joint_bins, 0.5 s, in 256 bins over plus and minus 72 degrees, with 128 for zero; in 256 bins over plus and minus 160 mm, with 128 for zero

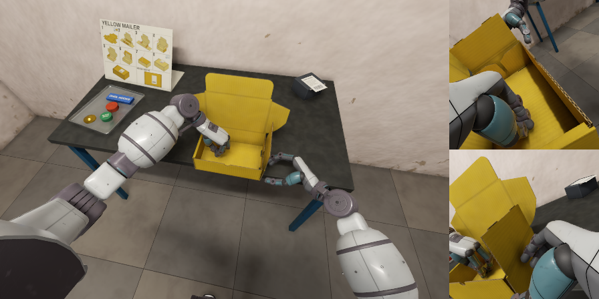R joints 4 29 -15 109 74 -33 16, 536 -79 845, 4 88 -47, 100 -1 8, 59, tips 21 18 153, 30 97 154, 6 98 154. L joints 36 30 -30 90 71 -81 -65, 607 145 801, 1 0 -100, 1 100 0, 0, tips 18 -56 151, 31 -59 153, 5 -63 153. Torso joints 549. Base. Head 11 54. Camera 122 14 1519, 57 12 -81, 20 -98 0

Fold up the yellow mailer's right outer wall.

131 131 126 125 142 129 105 129 128 128 128 129 129 128 128 128 128 128 128 128 128 128 128 128 0 128 128 128 128 128 128 128 128 128 128 128 128 128 128 128
